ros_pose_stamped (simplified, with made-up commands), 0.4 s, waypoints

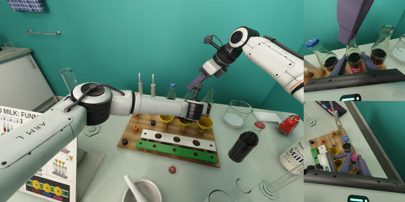R 695 -61 220, 27 42 -87, 83 -56 0, 28. L 704 -60 116, 85 -4 -53, -6 -100 -1, 58. Base. Head 12 38. Camera 154 18 532, 77 16 -61, 21 -98 0
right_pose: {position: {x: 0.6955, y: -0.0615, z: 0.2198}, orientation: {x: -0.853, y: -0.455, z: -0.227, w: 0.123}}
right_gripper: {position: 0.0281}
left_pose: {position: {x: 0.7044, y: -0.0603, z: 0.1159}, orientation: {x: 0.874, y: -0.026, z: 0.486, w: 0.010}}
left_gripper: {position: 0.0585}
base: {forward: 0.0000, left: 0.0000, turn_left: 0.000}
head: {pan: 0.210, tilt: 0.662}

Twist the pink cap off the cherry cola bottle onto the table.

right_pose: {position: {x: 0.6956, y: -0.0614, z: 0.2187}, orientation: {x: -0.849, y: -0.460, z: -0.230, w: 0.124}}
right_gripper: {position: 0.0421}
left_pose: {position: {x: 0.7047, y: -0.0599, z: 0.1161}, orientation: {x: 0.874, y: -0.025, z: 0.486, w: 0.011}}
left_gripper: {position: 0.0492}
base: {forward: -0.0002, left: 0.0000, turn_left: 0.000}
